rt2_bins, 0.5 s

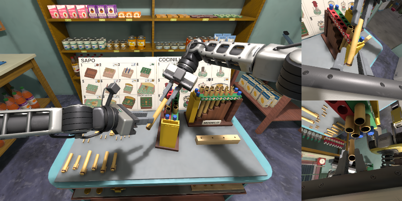R 486 -53 261, -51 53 -68, -56 -81 -21, 16. L 433 14 229, 47 -75 -46, -78 -60 17, 29. Base. Head 0 39. Camera 126 0 551, 78 0 -63, 0 -100 0

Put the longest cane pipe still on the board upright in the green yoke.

0 129 127 157 119 112 143 229 151 166 102 165 171 172 188 128 128 128 128 128
